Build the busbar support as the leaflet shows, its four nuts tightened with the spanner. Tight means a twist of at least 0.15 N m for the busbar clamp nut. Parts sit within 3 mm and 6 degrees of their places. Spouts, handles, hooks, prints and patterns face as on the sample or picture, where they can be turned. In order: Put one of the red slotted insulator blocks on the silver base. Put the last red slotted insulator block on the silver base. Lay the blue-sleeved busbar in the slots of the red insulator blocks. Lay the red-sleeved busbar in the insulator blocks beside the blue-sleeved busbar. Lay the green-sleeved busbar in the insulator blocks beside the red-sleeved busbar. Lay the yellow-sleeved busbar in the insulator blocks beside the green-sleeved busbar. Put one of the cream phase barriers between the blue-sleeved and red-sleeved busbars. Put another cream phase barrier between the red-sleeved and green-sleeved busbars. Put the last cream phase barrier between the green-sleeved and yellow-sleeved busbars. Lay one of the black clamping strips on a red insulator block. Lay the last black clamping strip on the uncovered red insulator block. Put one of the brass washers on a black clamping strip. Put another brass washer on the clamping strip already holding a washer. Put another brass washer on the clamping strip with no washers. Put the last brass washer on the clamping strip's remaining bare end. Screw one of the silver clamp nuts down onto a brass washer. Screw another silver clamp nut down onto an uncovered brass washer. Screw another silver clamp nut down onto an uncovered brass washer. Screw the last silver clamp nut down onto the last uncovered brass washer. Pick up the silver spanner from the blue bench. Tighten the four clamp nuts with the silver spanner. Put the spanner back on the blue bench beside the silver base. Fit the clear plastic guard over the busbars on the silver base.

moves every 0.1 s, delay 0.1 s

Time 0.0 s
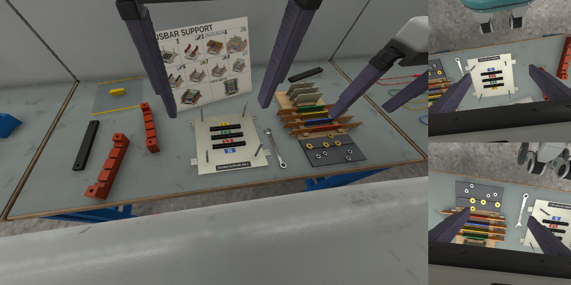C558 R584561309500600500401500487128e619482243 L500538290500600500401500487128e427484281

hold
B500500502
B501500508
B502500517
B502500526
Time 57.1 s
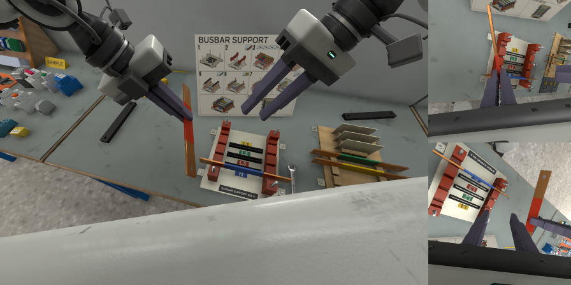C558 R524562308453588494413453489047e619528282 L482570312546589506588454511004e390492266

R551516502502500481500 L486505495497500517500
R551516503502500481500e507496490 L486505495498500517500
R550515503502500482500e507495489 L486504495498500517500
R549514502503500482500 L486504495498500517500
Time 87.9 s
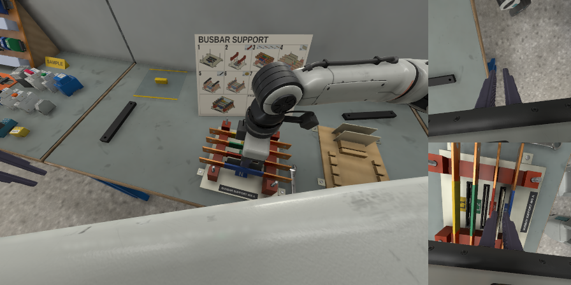C558 R523602296500600500474500403013e597536301 L393582278500600500473500404015e361529212

R500492500
R501484500
R510478503
R523478506500500500503
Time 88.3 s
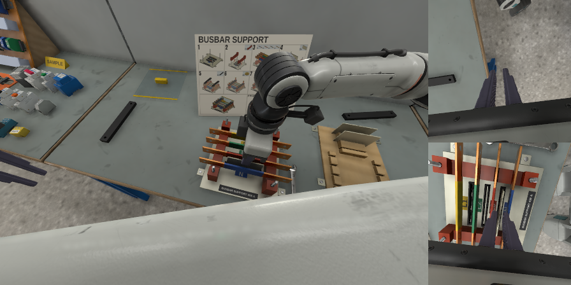C558 R523597296500600500474500403013e598534301 L394582278500600500473500404015e361529212

R540487510
R554497513
R561502514
R561502514
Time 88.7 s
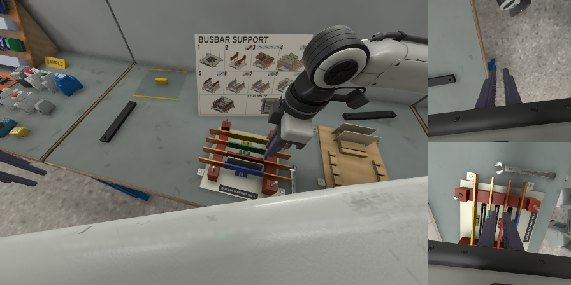C558 R539592300500600500474500403016e614531288 L394582278500600500473500404015e361529212

R560502515
R560502515
R560502515
R561502515
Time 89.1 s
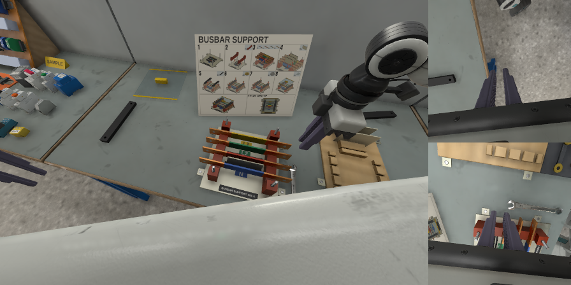C558 R570593307499600500474500403016e629531265 L393582278500600500473500404015e361529212

R561502514
R560502514
R560502515
R560502515
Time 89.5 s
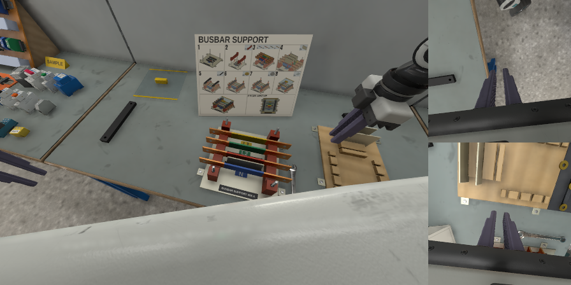C558 R597594313499600500474499403016e634529249 L393582278500600500473500404015e361529212

R557502514
R552502513
R538504510
R522505506
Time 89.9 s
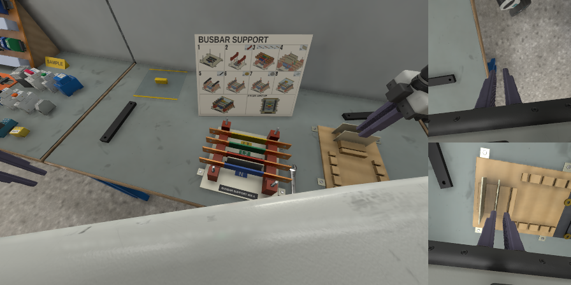C558 R621595318499600500474499404016e635528245 L393582278500600500473500404015e361529212

R509504503
hold
hold
hold
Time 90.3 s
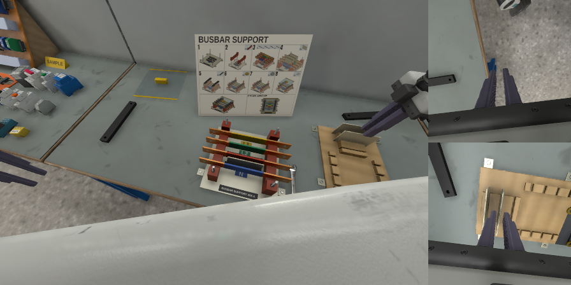C558 R625596319500600500474500403016e635528245 L394582278500600500473500404015e361529212

R499504501
R498509500
R499511500
R500510500
